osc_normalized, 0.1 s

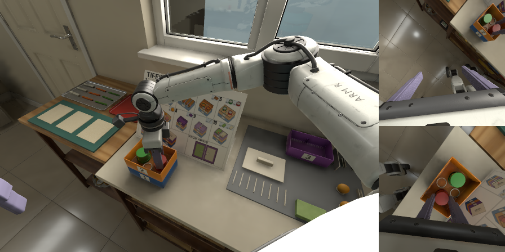R 498 -79 92, 0 0 -100, 94 -33 0, 43. L 360 251 295, 0 0 -100, 0 -100 0, 128. Base. Head -24 44. Camera 143 -33 582, 66 -29 -69, -41 -91 0

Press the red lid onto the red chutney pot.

[0.000, -0.001, 0.025, 0.000, 0.000, 0.000, 0.48, 0.000, 0.000, 0.000, 0.000, 0.000, 0.000, -1.00, 0.000, 0.000, 0.000, 0.000, 0.000]
